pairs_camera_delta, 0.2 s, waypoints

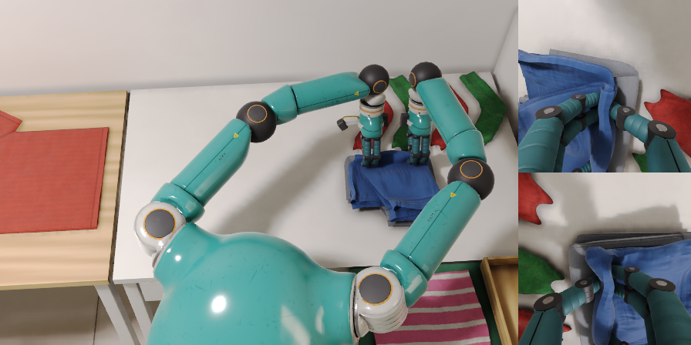R 397 -41 1672, 3 78 63, 8 62 -78, 4, tips 0 -9 143, 12 12 145, -12 12 145. L 278 -36 1672, 4 77 63, -8 -63 77, 5, tips 0 10 143, 12 -11 145, -12 -11 146. Base. Camera 1377, -2 -60 -80

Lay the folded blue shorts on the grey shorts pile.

R: position x=+0 y=-2 z=+1 rotation rx=+0.5 ry=+0.2 rz=+0.5 grip=-4 thumb thumb_x=+0 thumb_y=+10 thumb_z=-5 index index_x=+0 index_y=-8 index_z=-3 middle middle_x=+0 middle_y=-9 middle_z=-4 | L: position x=+0 y=-3 z=+4 rotation rx=+0.0 ry=+0.6 rz=+0.8 grip=-5 thumb thumb_x=+0 thumb_y=-11 thumb_z=-5 index index_x=+0 index_y=+10 index_z=-4 middle middle_x=+0 middle_y=+9 middle_z=-3 | base forward=+0 left=+0 turn_left=+0.0
